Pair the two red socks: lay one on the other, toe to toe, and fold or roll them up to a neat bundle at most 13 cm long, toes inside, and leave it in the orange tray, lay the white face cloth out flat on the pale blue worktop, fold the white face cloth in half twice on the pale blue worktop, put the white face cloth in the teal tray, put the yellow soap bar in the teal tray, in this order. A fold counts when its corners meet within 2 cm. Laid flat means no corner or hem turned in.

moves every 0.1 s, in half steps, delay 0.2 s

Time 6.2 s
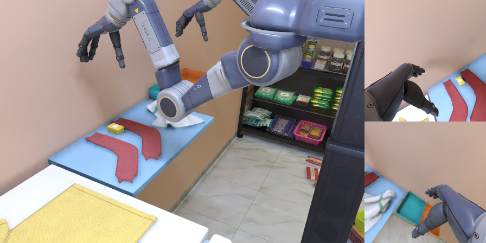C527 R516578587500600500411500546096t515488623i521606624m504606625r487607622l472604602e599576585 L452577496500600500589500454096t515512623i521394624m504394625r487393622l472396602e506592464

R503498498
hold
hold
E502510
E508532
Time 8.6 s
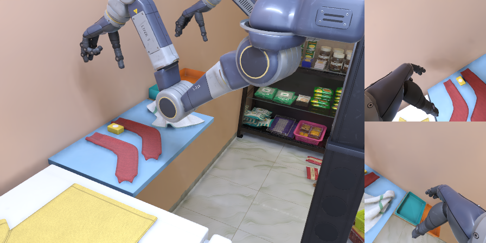C527 R516578587500600500411500546096t515488623i521606624m504606625r487607622l472604602e599576585 L452577496500600500589500454096t515512623i524395624m506394625r490460571l478462570e506592464

Lr500500499l501500498
Ri501500500r500489501l500498501 Ll501500498
Ri502500500m501500500r500458494l502476507
Rm502500500r502436467l506446496 Ll500500498
Ri502500500m502500500r503447447l507438468
Rr502475452l504460454
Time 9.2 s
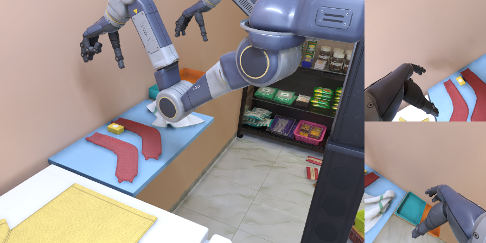C527 R516578587500600500411500546096t515488623i522605624m504606625r487580621l473591608e599576585 L451577496500600500589500454096t515512623i524395624m506394625r490460566l479462562e506592464

Rl502486464 Ll500499499
hold
Rt500501500i500499500m500499500r500500498l501501493 Lt500499500i500501500m500501500
R493506490t500509501i500488501m500491500 L513518495500510500500t500491501i500512501m500509500
R479520477t500511501i500485501m500488500 L530548493500524500500t500489501i500515501m500512500
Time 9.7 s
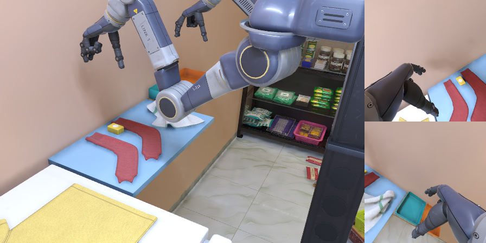C527 R516578587500600500411500546096t515488623i524605624m506606625r490540567l478538564e599576585 L451577496500600500589500454096t515512623i524395624m506394625r490460566l478461560e506592464

R470530470t500515501i500486500m500488500 L540566490503530501500t500485501i500514500m500512500
R469530469t500513500i500489500m500488500 L542570489503532501500t500488500i500512500m500512500
R466532466501500502500t500513500i500488500m500488500 L541566492503532501500t500488500i500512500m500512500
R462536464t500514500i500487500m500488500 L536560492502530499500t500486500i500513500m500512500
R454542457t500513500i500488500m500488500 L530548493500526500500t500487500i500512500m500512500
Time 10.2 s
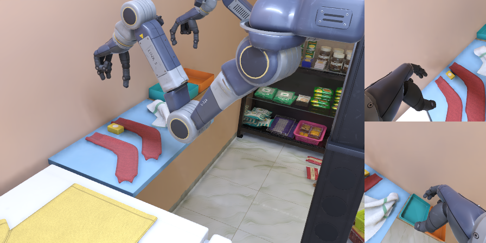C527 R510584582500600500411500546072t515503624i524588625m506592625r490540567l479539559e595579584 L459590495500600500577501436072t515497624i524412625m506408625r490460566l478461560e514603457

R443546449t500511500i500493500m500488500e458512489 L522538495500518500500t500489500i500505500m500512500
R438550445501502502500t500508500i500495500m500490500e454512486 L518532495502514499500t500492500i500505500m500510500
R438552445t500502500i500497500m500495500e451516481 L519530494502514499500t500498500i500503500m500505500
R438552445t500502500m500497500e450516479 L519528494500514500500t500497500m500503500
R440550444501500502500t500503499i500497499m500497499r500500499e448514476 L518528495500514500500t500497499i500502499m500502499r500500499
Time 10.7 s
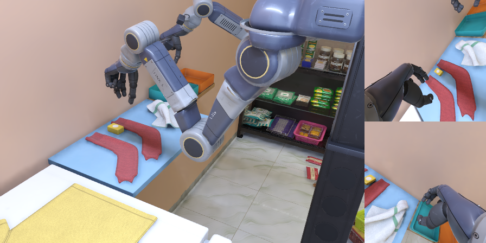C527 R494598568499600500412499547036t515522624i524572625m506572625r490540567l479539559e585583580 L467604494500600501560501420037t515479624i524427625m506428625r490460566l478461560e523612449

R440550444t501512498i499493499m500493498r500500497l500500498e447514474 L518528495501514502500t501488498i499506499m500507498r500500497l501500498
R438552445502500504500t500504500i500498500m500498500r500500499l500499500e448512471 L518528495501514502500t500497500i500502500m500502500r500500499l501500500
R438552445t501509498i499496499m500496499r500501498l500500498e447508469 L520528496502514499500t501491498i499505499m500504499r500500498l500500498
R439552446t499494501i500504501m500504501r500500501l500500501 L520528496502514499500t499505501i500497501m500496501r500500502l500500501
R446552450 L524536494500518500500
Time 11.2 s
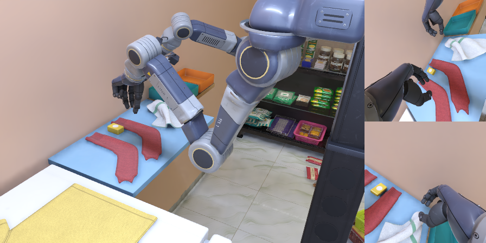C527 R477613553498600501412498547024t516529623i523567625m506567624r490540565l478539559e570586573 L472612493499600502549502413024t516472624i523433625m506433624r490460565l479461559e528616444

R454552457501502502500i501504501r500500502 L528548494500524500500i501496501
R460552465 L536558494503528501500
R468552470 L542564493503532501500
R471552472 L544568492501534502500t500501500
R470552473501500502500e474504473 L544570492500534500500
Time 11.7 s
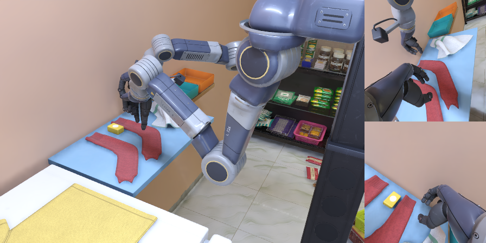C527 R463628541498600501412498548032t515524624i524570625m506571625r490540566l478539559e558589564 L480625492499600503529503404031t515476624i524430625m506429625r490460566l479461560e537620436

R478538480e481500481 L531552495502524499500
R491514491 L514522497502510499500
hold
hold
hold
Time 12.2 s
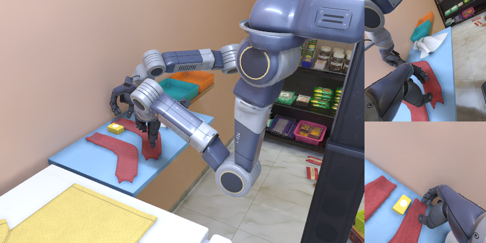C527 R457638536498600502412497548032t515523624i524570625m506571625r490540566l478539559e553590558 L487638491500600504508504400032t515477624i524430625m506429625r490460566l479461560e545622428

hold
hold
R504498498 L501498502
hold
hold
R502502499 L502504499
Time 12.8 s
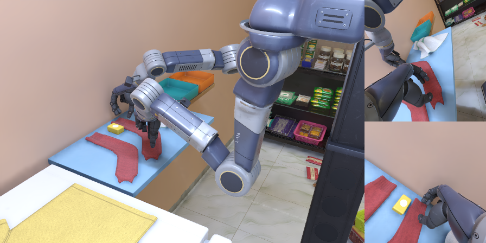C527 R457637536497600502412497548032t515523624i524570625m506571625r490540566l478539559e553590558 L487637491500600504508504400032t515477624i524430625m506429625r490460566l479461560e545622429

R502518499501500502500 L502520499
R502536499 L501538497499500503500
R502538499 L503538496
R500528500 L504528498
R502516499 L502516499
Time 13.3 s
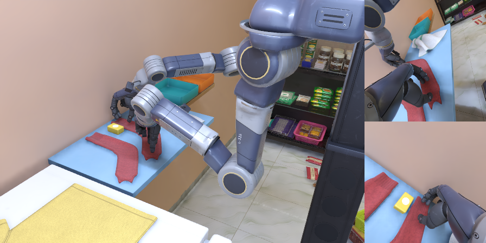C527 R457643536497600502412496548032t515523624i524570625m506571625r490540566l478539559e554592557 L487643491499600503508503400032t515477624i524430625m506429625r490460566l479461560e546622427

hold
L502502499
hold
Rt501499500
hold
R502504499 L502506499
R502506499t501499501
L502506499
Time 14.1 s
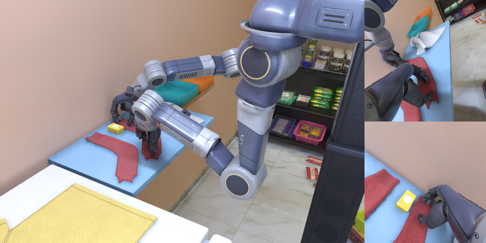C527 R457646536497600502412496548032t515524624i524570625m506571625r490540566l478539559e555593556 L487646491499600503508503400032t515477624i524430625m506429625r490460566l479461560e548622426

Lt501500501
hold
hold
hold
hold
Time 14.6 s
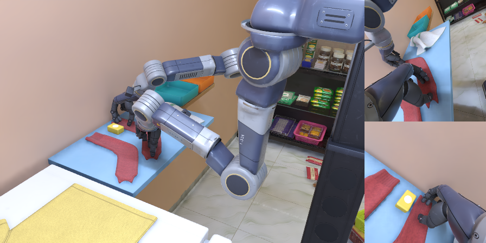C527 R457646536497600502412496548032t515524624i524570625m506571625r490540566l478539559e555593556 L487646491499600503508503400032t515477625i524430625m506429625r490460566l479461560e547622426

R504506500t501505500i500495500m500496500 L501508502t500494500i500505500m500504500
R506506499 L500506504
R506506499t500505500i500495500m500495500 L501506506i500505500m500504500
R506506499t500505500i500495500m500495500 L501506506t500500499i500505500m500504500
R506504499t500505500i500495500 L501506506i500505500m500504500
R506504499i500494500m500495500 L502506508i500505500m500504500
R506504499t500505500i500494500m500495500 L502504508i500506500m500504500
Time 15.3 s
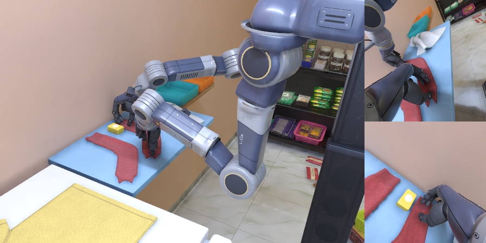C527 R458646536497600502412496548022t515528624i524565626m506565625r490540566l478539559e555594556 L487646492499600503508503400024t515474625i524435625m506434625r490460566l479461560e547622427

R508504498t500505500i500494500 L501504506i500506500m501504500
R508504498t500505500i500494500m500495500 L501504506t501499500i500506500m501504500
R508504498t500505500i500494500m500495500 L502504508i500506499m500504500
R508504498500500500500t500506500i500494500m500495500 L502504508i500506499m500504500
R508502498t500506500i499493499m500495500 L501504506i500505500m500504500
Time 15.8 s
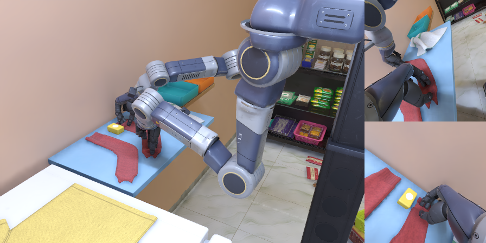C527 R460646535497600502412496548010t515534625i524557626m506559625r490540566l478539559e556595556 L487646494499600503508503400020t515476624i524443626m506440625r490460566l479461560e546622427

Rt500506500i499493498m500495500 Li500504500m500504500
Rt500507500m500495500 Li499504499m500504500
R503504501t500505499m500494499 Lm500504500
Ri499498499m500498499 Lm500505500
Rt501510496i498494498m500495497r500500499 Li500501500m500505500
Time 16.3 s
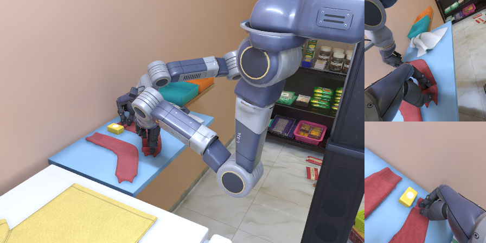C527 R461646535496600502412496548000t515539625i525551626m506553626r490540566l478539559e557595556 L487646496499600503508503400013t515476624i524451625m506446625r490460566l479461560e545622428

Rt501516494i497492497m499493496r500500497l501500497 Lt500497500i500500501m500503500
Rt502519493i497490496m499491495 Lt501491499i499501500m500501499r500500499l500500499
Rr500500497 Lt501485497i498504498m499504497r500500497l501500497
Rr500500497l501501498 Lt501482496i498506498m499506497
Ri496492497m500492496l501501498 Lr500500497
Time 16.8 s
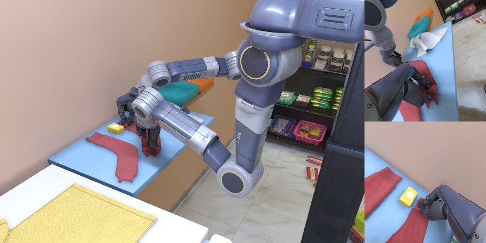C527 R461646535496600502412496548000t514540625i525550626m506552626r490540564l479539557e557595556 L487646496499600503508503400007t515474624i523453625m506452625r490460566l478461560e546622428

Rr500500497l501501498 Lr500500497l501500497
Rr500500497l500500498 Lt501488497i499506498m499505498
Rl500500498 L502502499r500500497
Rr500501497l500500498 Lr500500497l500500498
R503494501l500501498e497492506 L502492499t501487497m500506498l500500498
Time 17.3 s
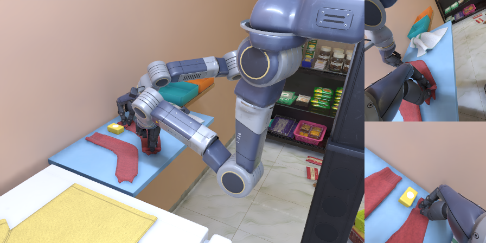C527 R461646535496600502412496548000t514540625i524549625m506552626r490540561l479540554e557595556 L487646496499600503508503400000t515467623i523454624m506454624r490460562l479461556e546622428

R504466498e494484510 L500466500r500499497l500499498
R501438490r500501499e489480508 L495438498
R495424473l500501499e473472501 L489424483t502486496m500505497l500499499
R487428455r500501499e459468491 L483430459r500499499l500499499
R479448432r499501499e449472473 L478448434
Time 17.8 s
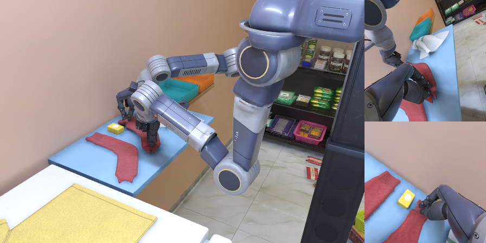C527 R461639534497600502412496548000t514540625i524549625m506552626r490541557l478541552e556593558 L486639496499600503508504400000t515467624i524455624m505455625r490459558l479460552e543622430

R476472413e447478456 L477472415r500499499l500499499
R476494401e451486442 L477496403r499499499
R484508411r500501500e460492442 L483510409
R495508448e477496467 L492508447r500499499
hold
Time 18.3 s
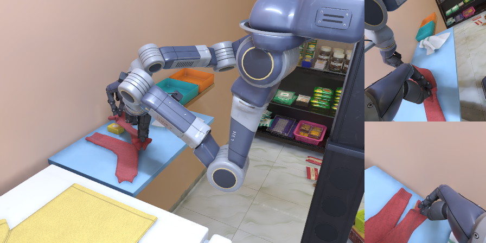C527 R455628514497600502412496548000t514540625i524549625m506552626r490542556l478542551e543586549 L480628477499600504508504400000t515467624i524455624m505455625r490458557l478459551e539621431

hold
hold
hold
hold
hold
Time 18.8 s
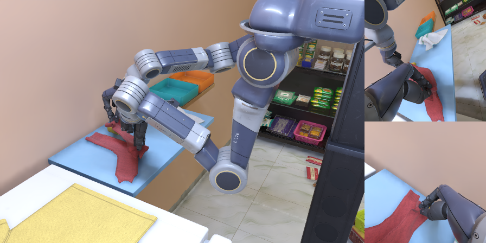C527 R454629508497600502412496548000t514540625i524549625m506552626r490543556l478542551e541586545 L479629471499600503508503400000t515467624i524455624m505455625r490457556l478459551e539621430

hold
R486524491 L487524489
R470548482 L472548478
R465554482 L471554475
R469548485 L476548477
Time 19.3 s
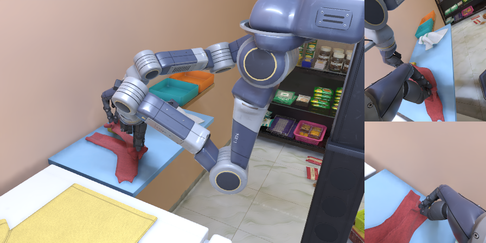C527 R453631507497600502412496548000t514540625i524549625m506552626r490543556l478542551e540586543 L478631469499600503508503400000t515467624i524455624m505455625r490457556l478459551e540621430

R481540490 L484542483
R490532494 L490534490
R496518497 L498518496
R500504500 L500504500
hold
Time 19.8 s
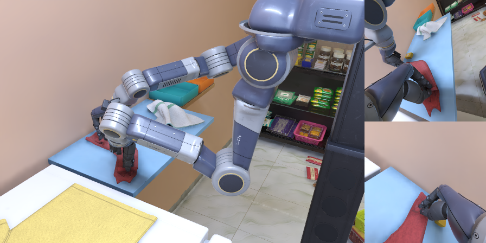C527 R445644503497600502412496548000t514540625i524549625m506552626r490543556l478542551e537586534 L471644464500600504508504400000t515467624i524455624m505455625r490457556l478459551e540622429

hold
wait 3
L505498502
hold
hold
hold
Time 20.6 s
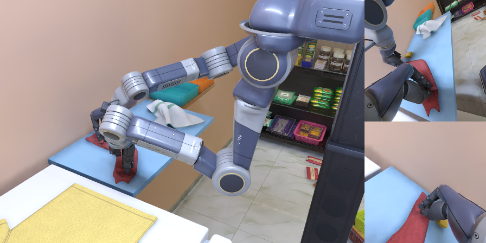C527 R445644503497600502412496548000t514540625i524549625m506552626r490543556l478542551e537587533 L471645464499600503508503400000t515467624i524455624m505455625r490457556l478459551e540622429

R501500502t502515495i498494498m499495497l500500501 L502500499t501488496i498502499m500502497r499500501l500500501
R499500503t501502498i500506501m500505499r500498504l501498502 L503500496t501497499i501491502m501490500r500500503l501501503
R496498502t501487499i501517501m500517499r500496505l501499505 L502498495t500508500i502479502m501478501r500502508l501502507
R497498504t501481499i500522500m500518500r500498505l501498505 L502498495t500512500i501476502m501475501r500501506l500502505
R497498504t501480499i500520499m500517500 L502500495502500499500t500513501i501478499m500481501l500501503
R496498505t500489500i499512499m500508501r500500502 L503500494503500501500i499488499r500500502l500500502
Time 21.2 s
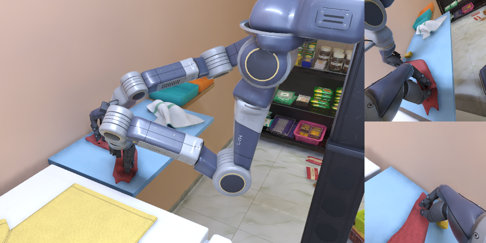C527 R444645504497600502412496548009t515536624i524557627m506561625r490540560l479541554e536586533 L471645463499600503508503400011t515469624i524444627m506441625r490459561l479460555e541622429

R496498505499500498500t500497500i500504499m500503500r500500502l500500502 L504500491503500501500r500500502
R496498505r500500502l500500502 L503500489503500501500r500500502
R496498505r500500502 L502500492504500500500r500500502l500500501
R496500505r500500502l500500501 L502500492t500499500r500501501
R496500505r500500502l500500501 L502500492503500501500r500501501l501500501
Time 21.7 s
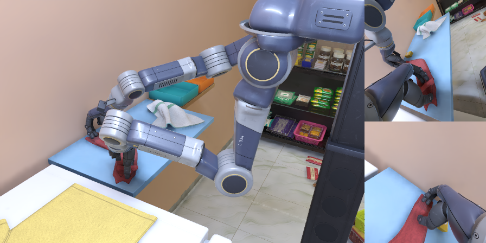C527 R443644505498600502412497548037t515521624i524572625m506572625r490540564l478540558e536585532 L472645461499600506508506401037t515479625i524428625m506428626r490459565l478461558e541622428

R496498505 L502500492503500501500
R497498504497500499500
Rl501499501
R503498501500500500500
hold
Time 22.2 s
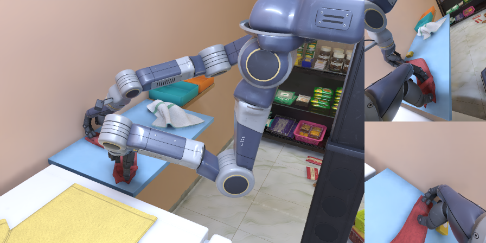C527 R441645505498600500412498548037t515521624i524572625m506572625r490540566l478540559e535584531 L472645459499600508508509401036t515478625i524428625m506427626r490460566l479461559e542622428

hold
hold
hold
R504498503
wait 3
R508470502e501490518 L503494501t500504500i500496500m500496500
R520442507500496500500e505488538 L503488501
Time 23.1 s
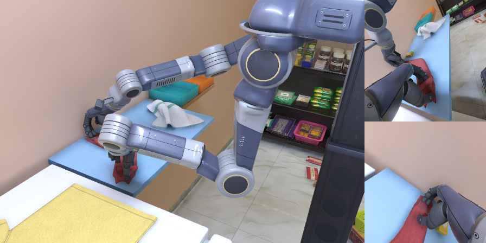C527 R441645506498600501412498548037t515521624i524572625m506572625r490540566l479539560e535584531 L472645459499600508508508401036t515478625i524428625m506427626r490460566l479461559e542622428

R544436519500486500500 L503484501
R570446528500476500500 L504486500
R586460538499470498500 L503486501
R594472540499468498500 L503484501
R596482539501466497500e584524575 L503486501
